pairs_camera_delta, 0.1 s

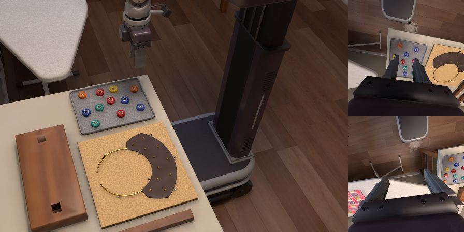R -156 -435 1288, -7 66 75, 36 72 -60, 94. L -105 -165 1156, -7 66 75, 36 72 -60, 38. Base. Camera 924, 7 -66 -75

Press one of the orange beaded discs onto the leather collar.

R: position x=+0 y=+0 z=+0 rotation rx=+0.0 ry=+0.1 rz=-0.1 | L: position x=-10 y=+20 z=+44 rotation rx=+0.0 ry=-0.3 rz=+0.3 | base forward=+0 left=+0 turn_left=+0.0
